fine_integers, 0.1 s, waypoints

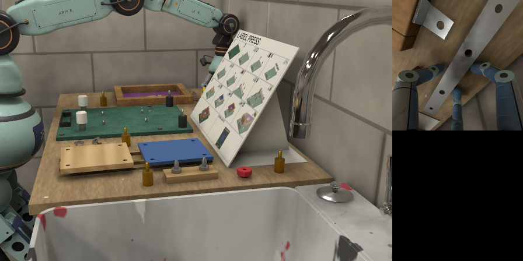R 651 111 15, -5 -1 -100, 100 8 -5, 57, tips 0 -37 147, 32 18 146, -32 18 146. Base. Camera 239 -1384 391, 20 93 -30, 98 -21 1
65138,11069,1527,-21123,-22818,609,5716,0,-3697,14653,3155,1769,14597,-3207,1765,14611,0,0,0

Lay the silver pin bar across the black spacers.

65117,11063,1128,-21163,-22630,709,5724,0,-3706,14651,3168,1885,14647,-3204,1816,14639,3,1,0
